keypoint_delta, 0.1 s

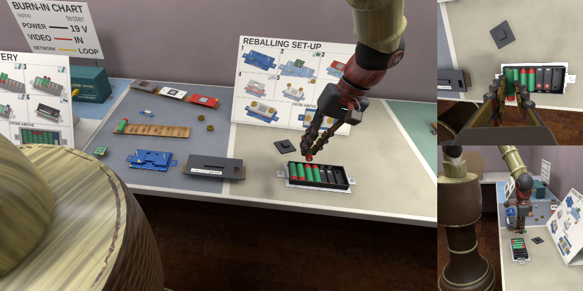R 260 459 485, -21 98 2, 97 21 -12, 17. Base. Camera 569, 1 69 73, 100 -2 0

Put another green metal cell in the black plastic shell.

R550514484512502498479495502 B500500500
